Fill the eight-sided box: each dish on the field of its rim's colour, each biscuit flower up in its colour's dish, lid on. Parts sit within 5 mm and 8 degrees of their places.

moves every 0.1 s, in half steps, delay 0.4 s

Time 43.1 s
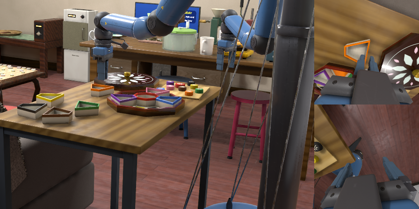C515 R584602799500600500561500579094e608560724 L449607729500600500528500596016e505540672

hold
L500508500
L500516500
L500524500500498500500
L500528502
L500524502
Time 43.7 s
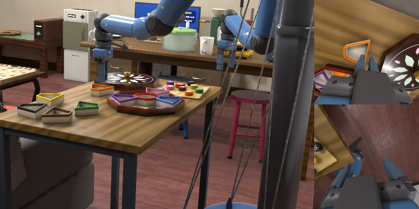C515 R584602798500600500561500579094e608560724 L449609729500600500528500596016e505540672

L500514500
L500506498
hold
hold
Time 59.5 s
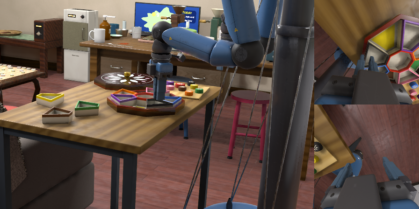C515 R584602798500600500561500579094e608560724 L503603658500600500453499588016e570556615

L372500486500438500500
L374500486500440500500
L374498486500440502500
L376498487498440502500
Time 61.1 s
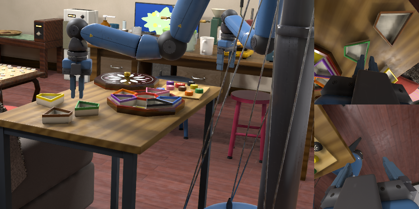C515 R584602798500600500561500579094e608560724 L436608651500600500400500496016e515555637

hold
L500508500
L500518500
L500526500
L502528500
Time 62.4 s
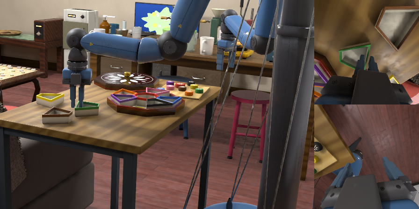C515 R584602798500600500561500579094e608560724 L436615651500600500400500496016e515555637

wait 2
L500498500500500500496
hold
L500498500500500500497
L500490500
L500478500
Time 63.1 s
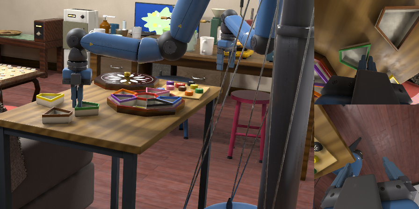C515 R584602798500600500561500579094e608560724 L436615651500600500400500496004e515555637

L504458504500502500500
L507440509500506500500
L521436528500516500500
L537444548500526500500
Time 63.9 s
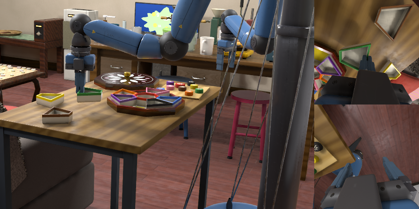C515 R584602798500600500561500579094e608560724 L441600658499600500400499508003e517556638

L568500591500550500500
L568500591500550498500
L566500591502548498500
L566500591502548500500
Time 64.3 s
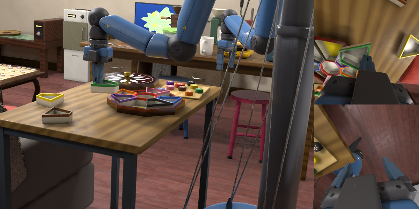C515 R584602799500600500561500579094e608560724 L455598677499600500409499542003e525558642

L568500591500550500500
L566498587500548498500
L554498575502540498500
L540500556502530500500
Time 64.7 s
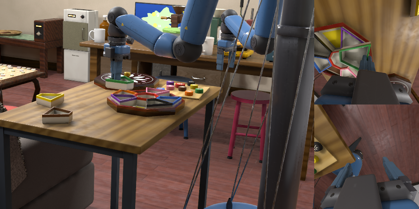C515 R584602798500600500561500579094e608560724 L470599697499600500431500572003e529558646

L524500534500518500500
L510500515
L502506504
L500514500
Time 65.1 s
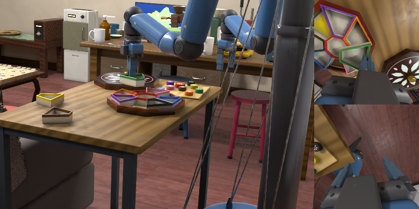C515 R584602799500600500561500579094e608560724 L482599713500600500456500590003e530557651

L500514498
L500510498500502500500
L500506500
hold
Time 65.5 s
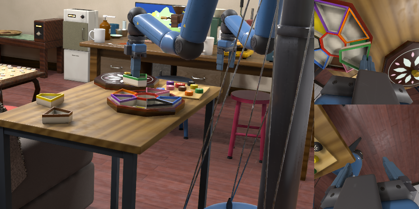C515 R584602798500600500561500579094e608560724 L483600715500600500459500591003e530557652

L500498500
hold
hold
L500502500
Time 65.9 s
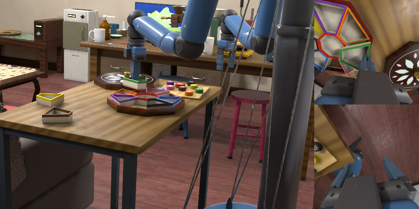C515 R584602799500600500561500579094e608560724 L483602715500600500460500592003e530557652

L500508500
L500510500
L502510500
L502510500
L500510500
L500510500
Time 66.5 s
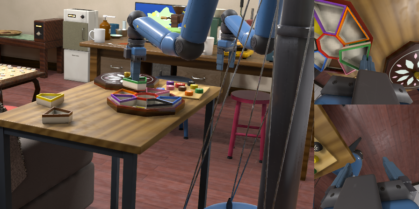C515 R584602799500600500561500579094e608560724 L483603715500600500460500591003e530557652

L500510500
L500510498
L500510498
L500510500
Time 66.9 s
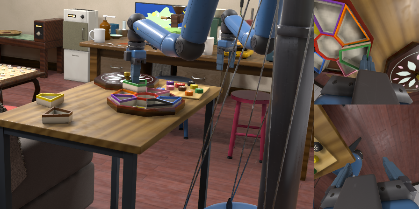C515 R584602798500600500561500579094e608560724 L483606715500600500460500591003e530557651

L500508500
L500508500
L502510500
L502510500
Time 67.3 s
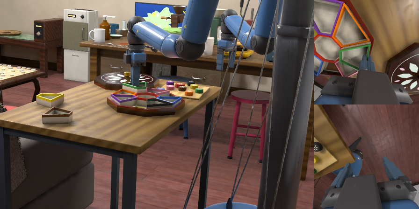C515 R584602798500600500561500579094e608560724 L483608715500600500460500591003e530557651

L500510500
L498512500
L500510502
L500506502
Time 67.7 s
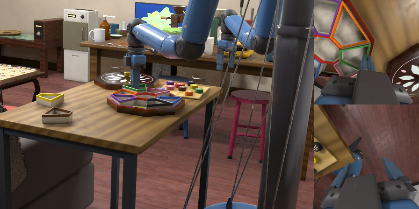C515 R584602798500600500561500579094e608560724 L483611715500600499459501591003e531557651

hold
hold
L500500502500500500513
L500498502
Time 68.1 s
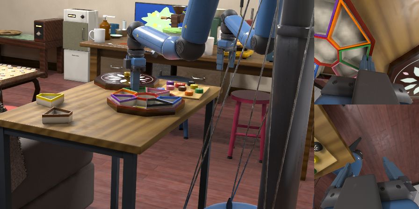C515 R584602798500600500561500579094e608560724 L483613715500600499459501591003e531557651

hold
L500494502
L500490500
L500482498
L496462496
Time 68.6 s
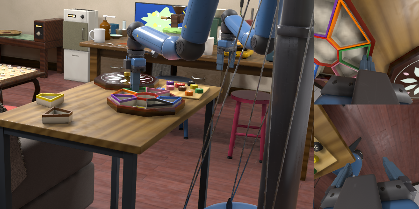C515 R584602798500600500561500579094e608560724 L483613715500600499459501591007e531557651

L489446493500496500500
L470454481500488500500
L446472466500480500500
L422486452500472500500
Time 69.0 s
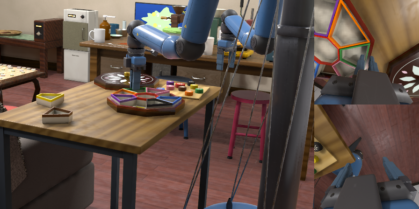C515 R584602799500600500561500579094e608560724 L483608715500600500459500591016e530557651

L405496442500466500500
L397500439500464500500
L397500439500464500500
L397498439500462502500
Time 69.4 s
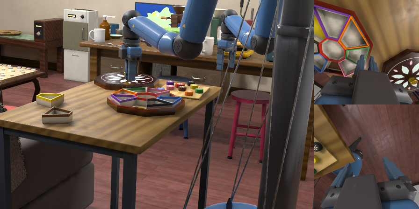C515 R584602799500600500561500579094e608560724 L474601709500600500449500586016e526556651

L399498437498462502500
L399500439498464500500
L397500439500464500500
L399498441500464502500
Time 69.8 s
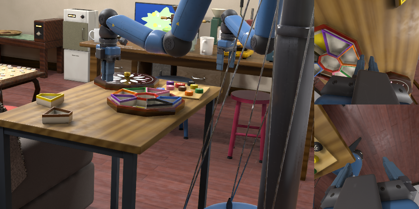C515 R584602798500600500561500579094e608560724 L452601696501600500428500569016e515553651

L407498444500466502500
L427500456500474502500
L451504471500482502500
L476516486498490500500
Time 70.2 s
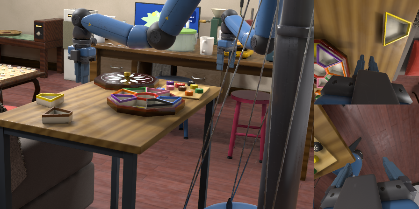C515 R584602799500600500561500579094e608560724 L429601682501600500411501546016e500546650

L491528495
L498530500500500502500
L500522500
hold
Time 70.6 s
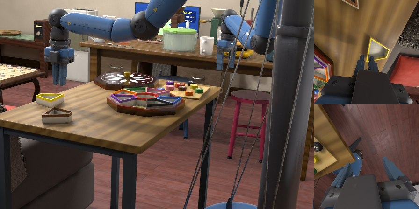C515 R584602798500600500561500579094e608560724 L415603673501600500404500529016e490540649

L500502500
hold
hold
hold
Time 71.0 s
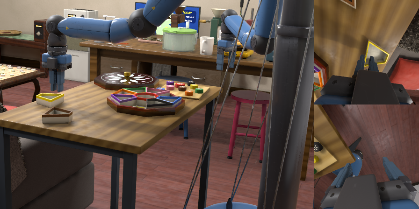C515 R584602799500600500561500579094e608560724 L415608673500600500404500529016e490540649

hold
L502508500
L502518500
L500526500
L498528500
L500522500
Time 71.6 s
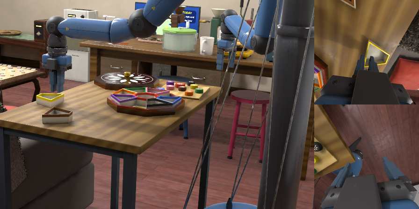C515 R584602799500600500561500579094e608560724 L414608673500600500404500529016e490540649

L502516500
hold
hold
hold
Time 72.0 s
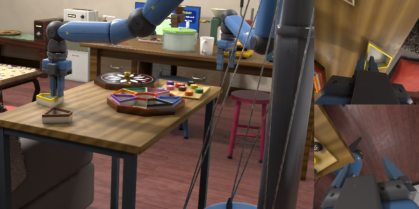C515 R584602798500600500561500579094e608560724 L414614673500600500404500529016e489539649

L500500500
hold
L500500500500500500493
hold
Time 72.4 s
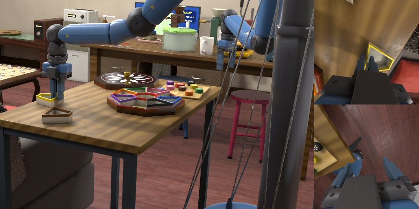C515 R584602798500600500561500579094e608560724 L414615673500600500404500529016e489539649

hold
L500498500500500500495
L500498500500500500497
L500498500500500500497
hold
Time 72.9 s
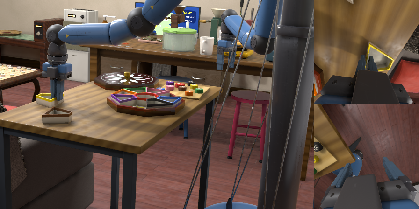C515 R584602798500600500561500579094e608560724 L415615673500600500404500529004e489539649

hold
hold
L500490500
L500478500
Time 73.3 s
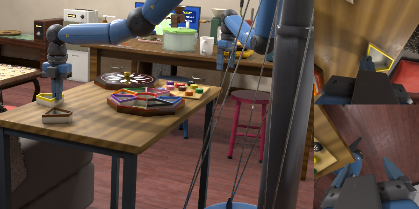C515 R584602798500600500561500579094e608560724 L414615674500600500404500529003e489539649

L502458500
L508440497500504500500
L529436493500520500500
L555444488500536500500
L587466482500556498500
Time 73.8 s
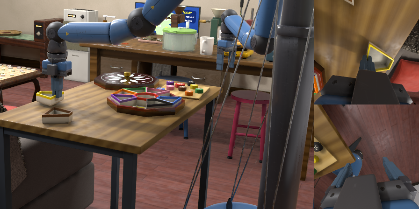C515 R584602799500600500561500579094e608560724 L415610674500600500404500529003e490540649

L610486476500574498500
L622498473500582500500
L626500472498584500500
L628502472498586498500
